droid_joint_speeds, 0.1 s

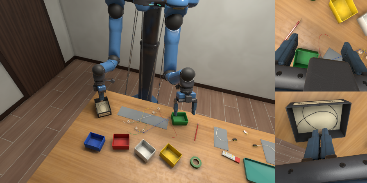R joints -14 16 101 0 -109 52, 533 -104 112, 14 4 -99, 61 79 12, 7. L joints 29 16 119 0 -108 -1, 505 457 222, 39 23 -89, 48 -88 -1, 94. Torso joints 695. Camera 1126 418 909, -67 -28 -69, -41 91 3

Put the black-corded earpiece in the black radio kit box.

[-0.02, 0.04, -0.23, -0.04, 0.01, 1.18, 0.95, 0.00, 0.00, 0.01, 0.00, 0.00, 0.00, 0.00, 0.000]
